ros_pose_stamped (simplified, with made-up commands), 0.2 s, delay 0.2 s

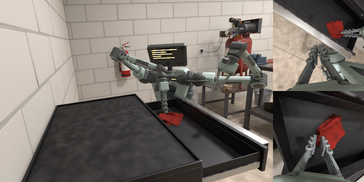R 455 98 882, 31 20 -93, 73 58 37, 15. L 410 357 1008, 36 -35 -86, -6 -93 35, 6. Camera 1367 451 1291, -83 -49 -28, -49 87 -7
right_pose: {position: {x: 0.4550, y: 0.0980, z: 0.8824}, orientation: {x: 0.429, y: 0.883, z: 0.161, w: 0.100}}
right_gripper: {position: 0.0149}
left_pose: {position: {x: 0.4100, y: 0.3570, z: 1.0084}, orientation: {x: 0.966, y: 0.002, z: 0.185, w: 0.183}}
left_gripper: {position: 0.0063}

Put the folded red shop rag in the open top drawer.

right_pose: {position: {x: 0.4550, y: 0.0980, z: 0.8844}, orientation: {x: 0.429, y: 0.883, z: 0.161, w: 0.100}}
right_gripper: {position: 0.0265}
left_pose: {position: {x: 0.4100, y: 0.3569, z: 1.0085}, orientation: {x: 0.966, y: 0.002, z: 0.185, w: 0.183}}
left_gripper: {position: 0.0082}
